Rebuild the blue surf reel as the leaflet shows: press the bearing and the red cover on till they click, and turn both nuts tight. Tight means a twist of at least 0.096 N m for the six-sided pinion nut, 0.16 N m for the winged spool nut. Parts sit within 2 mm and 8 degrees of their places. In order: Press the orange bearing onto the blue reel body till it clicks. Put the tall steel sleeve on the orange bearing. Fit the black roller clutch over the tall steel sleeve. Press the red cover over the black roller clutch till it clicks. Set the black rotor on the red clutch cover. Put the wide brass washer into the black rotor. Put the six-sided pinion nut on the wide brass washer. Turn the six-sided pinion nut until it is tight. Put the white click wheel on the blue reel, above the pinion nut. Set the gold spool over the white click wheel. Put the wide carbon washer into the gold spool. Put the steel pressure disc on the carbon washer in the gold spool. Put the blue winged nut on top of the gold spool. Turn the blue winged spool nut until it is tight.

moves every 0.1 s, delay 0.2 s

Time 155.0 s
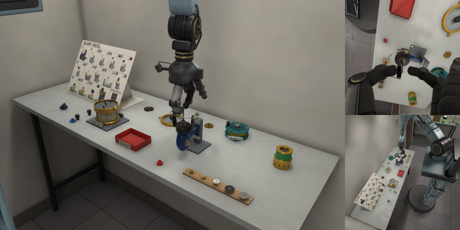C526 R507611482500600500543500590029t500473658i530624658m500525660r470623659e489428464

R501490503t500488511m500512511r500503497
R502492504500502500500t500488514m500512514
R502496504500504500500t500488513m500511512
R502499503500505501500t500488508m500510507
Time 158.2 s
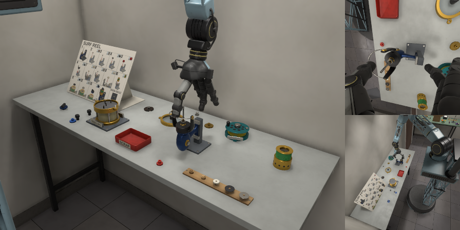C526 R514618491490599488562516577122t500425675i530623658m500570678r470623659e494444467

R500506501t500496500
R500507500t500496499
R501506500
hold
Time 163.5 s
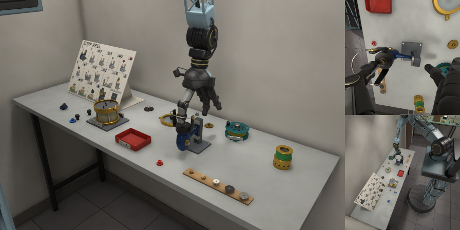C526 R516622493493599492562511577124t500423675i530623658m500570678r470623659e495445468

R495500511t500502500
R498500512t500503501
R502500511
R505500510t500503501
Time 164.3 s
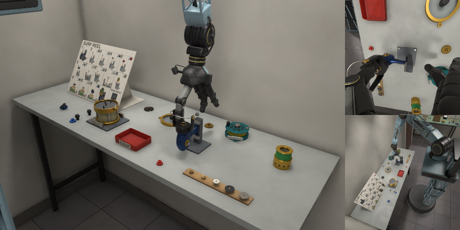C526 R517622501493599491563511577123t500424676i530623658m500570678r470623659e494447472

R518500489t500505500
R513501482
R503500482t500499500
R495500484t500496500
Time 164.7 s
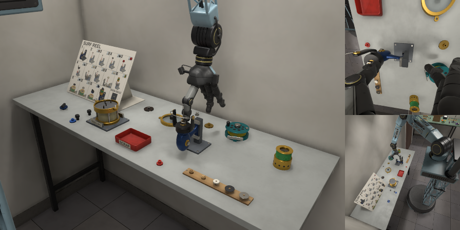C526 R523622497493599491563511577114t500433676i530623658m500570678r470623659e495449468

R491500487t500493499
R489500490t500491499
R486500494t500490498
R485501498t500490498
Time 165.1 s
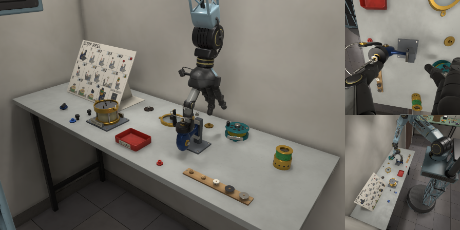C526 R521622492493599491562511578116t500431676i530623658m500570678r470623659e496447466

R486501503
R489501505
R492500507t500499500
R493500508t500501501
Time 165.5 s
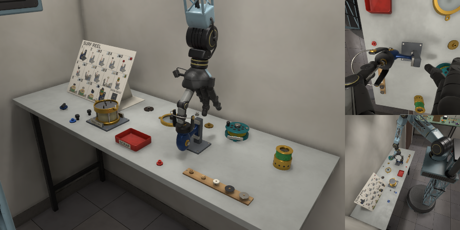C526 R516622493493599492562511577124t500423675i530623658m500570678r470623659e494445469

R495500511t500502501
R498500512t500503501
R502500511t500503501
R505500510t500504501e502504498
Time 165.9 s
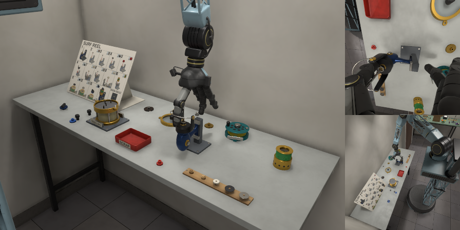C526 R514622497493599491563511577123t500424675i530623658m500570678r470623659e493445472

R508500509e503505496
R510500508t500505501e503506496
R515501503e503505494
R518501497t500505501
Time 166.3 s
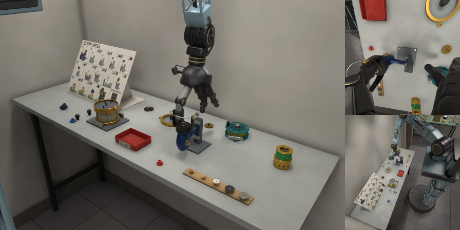C526 R517622501493599491563511577122t500425676i530623658m500570678r470623659e494447472

R517500488t500504500
R512500482
R503500482501499500500t500499500
R496500485t500496499
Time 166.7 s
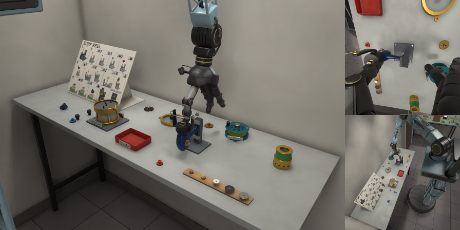C526 R523622498493599491563511577114t500433676i530623658m500570678r470623659e496449468

R491501487t500492499
R488501489t500489499
R486500493t500488499
R485501497t500488498
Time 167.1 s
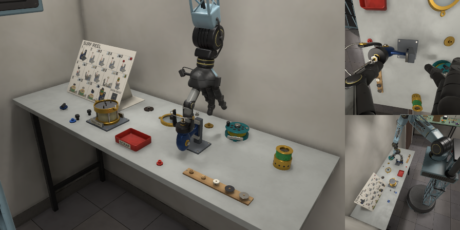C526 R521622492493599492562511578115t500432677i530623658m500570678r470623659e496447465

R490501501t500492498
hold
hold
Rt500500501
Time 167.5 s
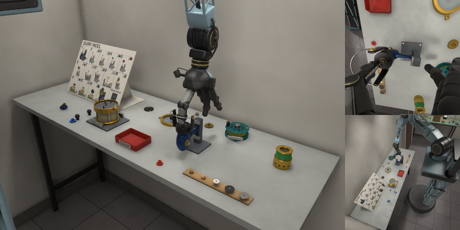C526 R518623492493599492562511577125t500423675i530623658m500570678r470623659e495446466

Rt500502501
R498500501t500503501
R494500503t500503501
R492500505t500504501
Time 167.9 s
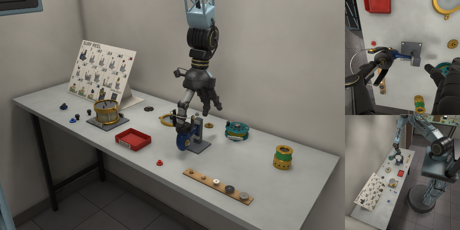C526 R517623492493599492563511577124t500423675i530623658m500570678r470623659e495446466

R491500508
R494500510t500504501
R497500512t500504500
R501500512t500504500
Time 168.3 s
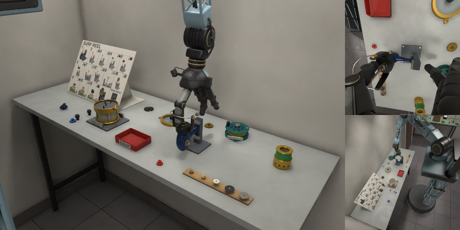C526 R514623495493599492563510577122t500425676i530623658m500570678r470623659e494445470

R504500511t500504500
R507500509
R509500509
R512501506t500504501
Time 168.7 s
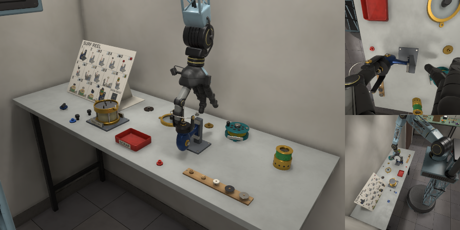C526 R515622499493599492563511577121t500426675i530623658m500570678r470623659e494446472

R517501501
R518501492
R515500485t500501500
R506500483t500498500
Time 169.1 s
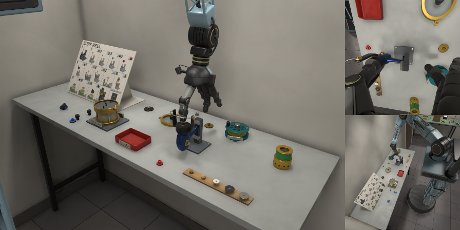C526 R522623500493599492563511577116t500431676i530623658m500571678r470623659e495449470

R498500484
R493500486t500494500
R490501487t500491499
R487501492t500489499
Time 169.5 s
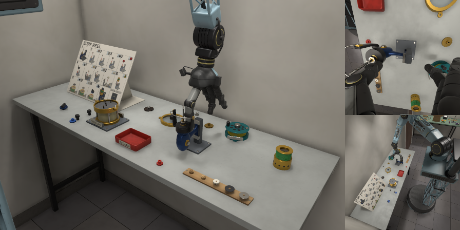C526 R523622494493599492562511577112t500435677i530623658m500570678r470623659e496448466

R485501496t500489498
R486500502t500492498
R487500504
R489500506500499500500
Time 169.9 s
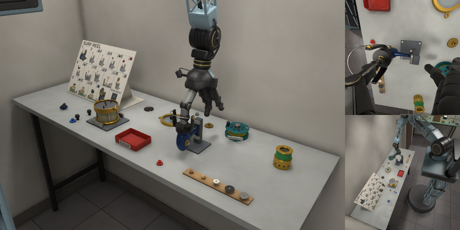C526 R518623492493599492562511577124t500424675i530623658m500570678r470623659e495446467

R490500510499496500500t500501500
R489500514499491501500t500502500e496501513
R489500517498487501500t500503501e496502513
R491499517498485501500t500503501e496502513
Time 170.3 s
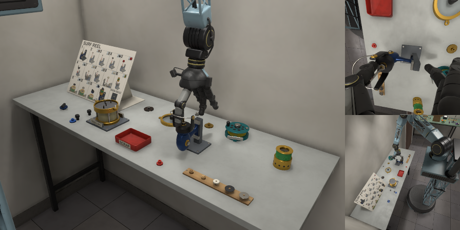C526 R513623497493599491555512582124t500423675i530623658m500570678r470623659e493446471

R494498518498484501500t500503501
R496498517498483501500t500503501
R497499515498483501500
R499500513498483501500
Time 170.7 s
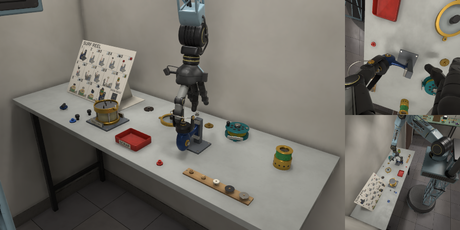C526 R511622503495599486535515593121t500426676i530623658m500570678r470623659e492446477

R501500511499484500500
R499501507499485500500
R492502502499488500500
R490502500499493500500
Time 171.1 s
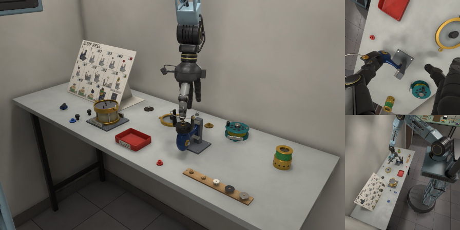C526 R510622507497599484516517597120t500427676i530623658m500571678r470623658e490447481

hold
R499500499
R500500499500500500500
hold
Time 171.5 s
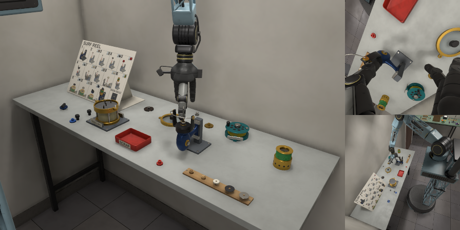C526 R508623507498598483510517598120t500427676i530623658m500570678r470623658e489447483

R500500500
R504502499
R507503497
R507502495
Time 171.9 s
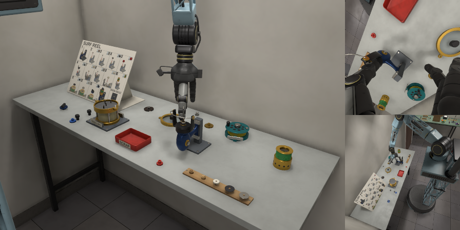C526 R508623507498598483510517598120t500427676i530623658m500571678r470623658e489447483

R505500495
R503500492
R502500490
R502500487500502500500
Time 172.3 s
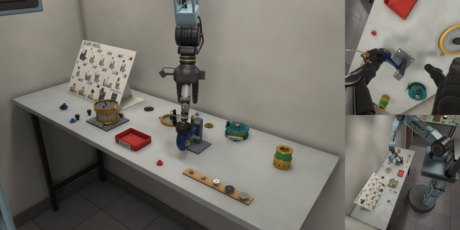C526 R511624505498598483510517598117t500430676i530623658m500570678r470623658e490448481

R503501484500504500500t500495499
R503502482500504500500t500492499
R503503481500504500500t500487498
R503503481501505500500t500481498
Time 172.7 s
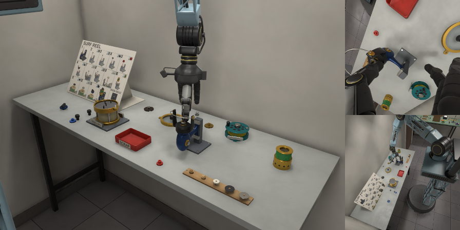C526 R511623501497598482515518597106t500442677i530623658m500570678r470623658e491447479

R504504480501506500500t500476497
R503504482501504500500t500471497
Rt500466496
Rt500461494
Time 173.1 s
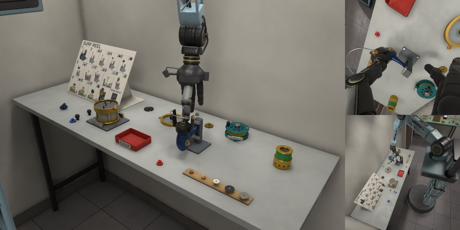C526 R513622499496598482522518596100t500447677i530623658m500570678r470623658e492447477

Rt500461492
R497500500t500486496
R499500503t500509502
R499500501501502500500t500517504
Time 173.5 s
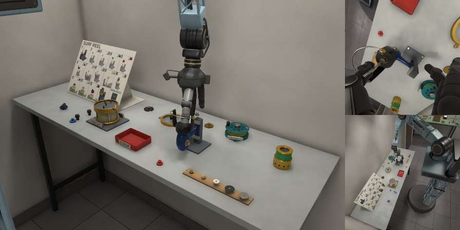C526 R513624495496598483521518596138t500410672i530623658m500571678r470623658e493447475

R500499498503513499500t500515504
R500497497505524498500t500510502
R501498499504529498500t500508502e504497487
R501499504502525499500
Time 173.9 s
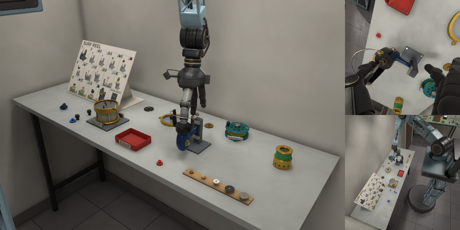C526 R513623495495599487537514592124t500424675i530623658m500571678r470623658e493446473

R498500511500510500500t500506501
R494500516499494500500
R493499520498485501500
R496498519498483501500
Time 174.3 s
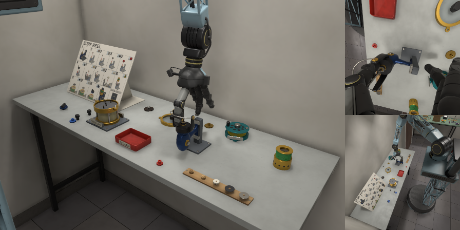C526 R512623498493599490551512585120t500427676i530623658m500571678r470623658e493446473

R498498516498483501500t500501500
R498499514498483501500t500498500
R499500513498483500500t500497500
R500501510499484500500
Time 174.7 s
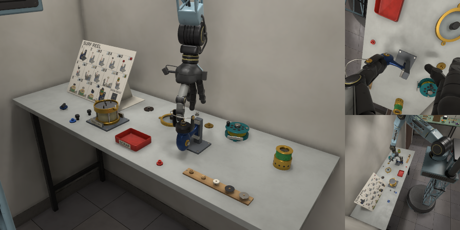C526 R510622505495599485527516595118t500429676i530623658m500571678r470623658e491447478

R495502504499487500500
R491502500499490500500
R492501499
hold
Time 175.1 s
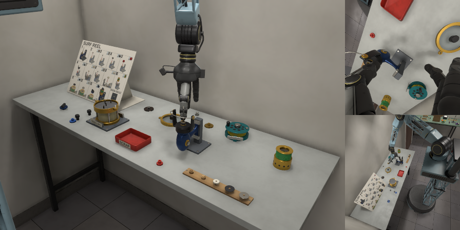C526 R508623507498598483510517598119t500428676i530623658m500571678r470623658e490447483

hold
hold
R503502499
R506503498
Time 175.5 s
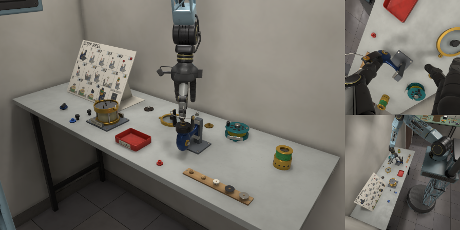C526 R508623507498598483510517598119t500428676i530623658m500571678r470623658e489447483

R507503496
R506501494
R502500492
R501499490
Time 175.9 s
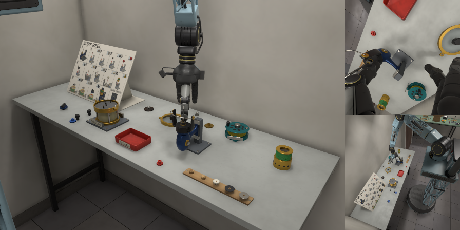C526 R510624505498598483510517598119t500428676i530623658m500571678r470623658e490448482

R502500487500502500500t500497499
R503501484500504500500
R503501482500505500500t500491499
R502502481500505500500t500486498
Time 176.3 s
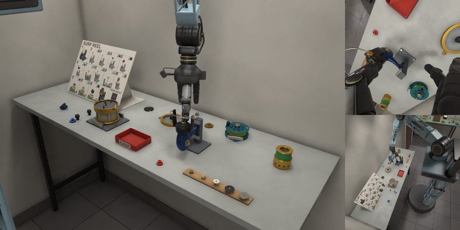C526 R511623503498598482512518598110t500437677i530623658m500571678r470623658e491447480

R502503481500506500500t500481498
R502504481501506501500t500475497
R501504483501504501500t500470497
Rt500465495
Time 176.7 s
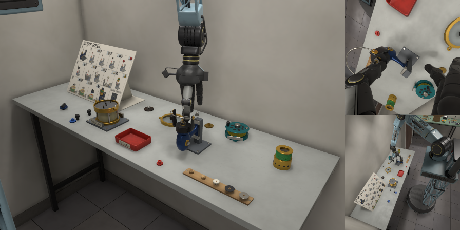C526 R514622499496598483521518596101t500446677i530623658m500571678r470623658e492447477

Rt500463494
R496501499501501499500t500484496
Rt500506501
R500500501t500514503
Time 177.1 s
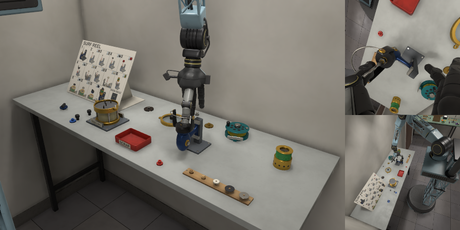C526 R513624495496598483521518596135t500412673i530623658m500571678r470623658e493447475

Rt500513503
R499499500502507499500t500508502
R500498498504519498500t500505501
R501498498505528498500t500505501e504496485
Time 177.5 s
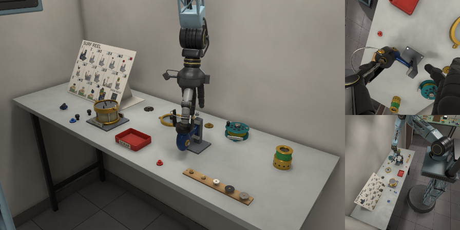C526 R513623495496599484524517596123t500424675i530623658m500571678r470623658e493447475

R501498501503529498500t500505501
R499499508501518499500t500505501
R495500515499501500500
R493500519498489501500
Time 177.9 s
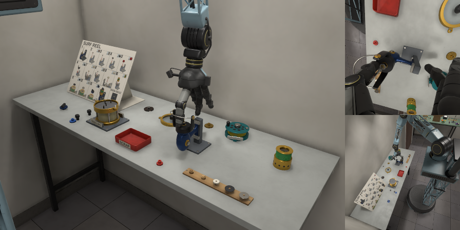C526 R513623495494599491554511583120t500427676i530623658m500571678r470623658e494445471

R494498519498484501500
R496498518498483501500
R498499515498483501500t500499500
R499500513498483501500
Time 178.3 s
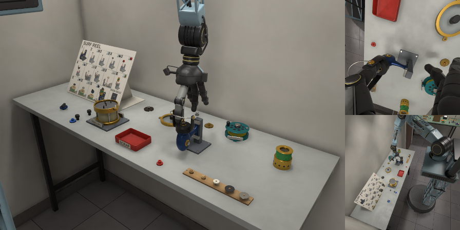C526 R510622504495599486535515592117t500430676i530623658m500571678r470623658e492446477

R501501511499483500500t500498500
R498501507499485500500
R492502502499489500500
R490502499499493500500
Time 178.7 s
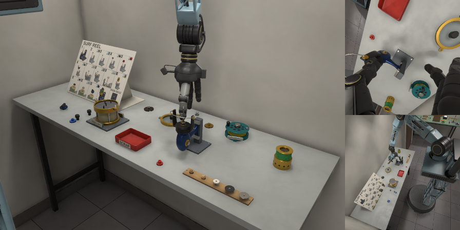C526 R510622507497599483514517598119t500428676i530623658m500571678r470623658e490447481

hold
hold
hold
R503501499
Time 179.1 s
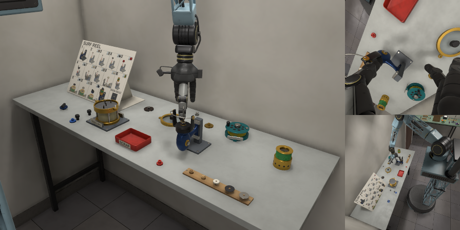C526 R508623507498598483510517598119t500428676i530623658m500571678r470623658e489447483

R506502498
R507502496
R505501494
R503500492
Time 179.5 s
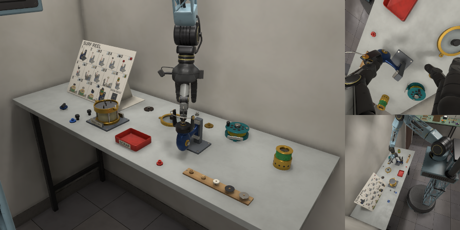C526 R510624506498598483510517598119t500428676i530623658m500571678r470623658e490448482

R501500490
R502500487500502500500t500497499e504499490
R503501484500504500500
R503502482500505500500t500491499
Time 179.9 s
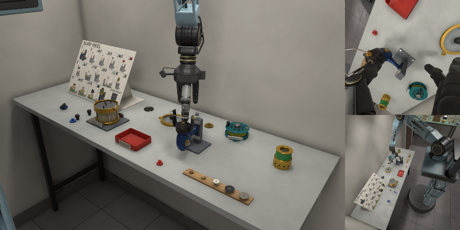C526 R511623503498598483511518598112t500435677i530623658m500571678r470623658e491447480

R503502481500505500500t500487498
R503503480500506500500t500482498
R503504480501506500500t500476497
R502504482501504500500t500471497
